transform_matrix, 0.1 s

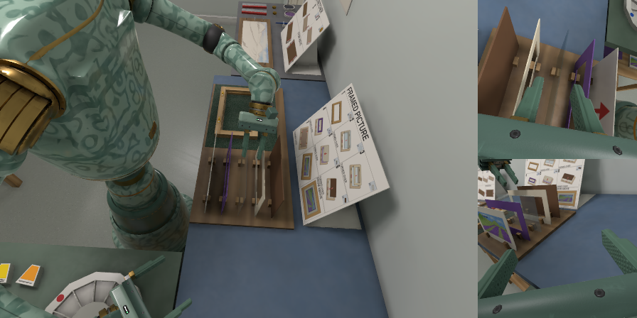R 276 -385 139, 72 67 -18, 68 -73 1, 110. L 445 -23 186, -9 -65 -76, -99 -2 14, 36. Base. Camera 412 -511 799, -1 60 -80, 100 7 4
right matrix: 0.124 0.681 0.722 0.276 0.129 -0.732 0.669 -0.385 0.984 0.010 -0.179 0.139; gripper: 0.110
left matrix: 0.108 -0.990 -0.090 0.445 -0.764 -0.025 -0.645 -0.023 0.637 0.139 -0.759 0.186; gripper: 0.036
base: 0.000 0.000 0.000

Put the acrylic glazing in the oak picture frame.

left matrix: 0.108 -0.990 -0.090 0.443 -0.764 -0.025 -0.645 -0.023 0.637 0.139 -0.759 0.176
